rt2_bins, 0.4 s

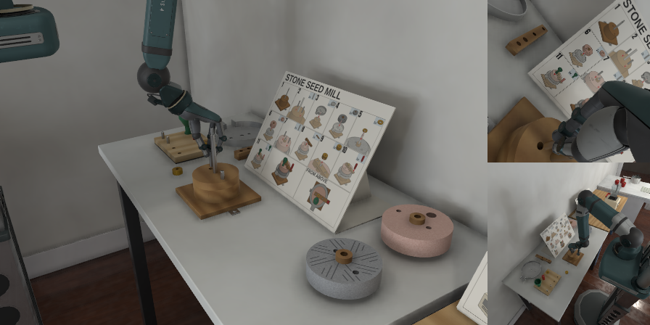R 445 -107 120, -1 -17 -99, 100 -6 0, 0, tips 15 39 125, 23 49 125, 6 56 126. Base. Camera 16 -1100 579, 43 80 -42, 87 -49 -5

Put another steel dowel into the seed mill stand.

0 128 129 126 128 127 128 255 128 128 128 128 128 128 128 128 128 128 128 128
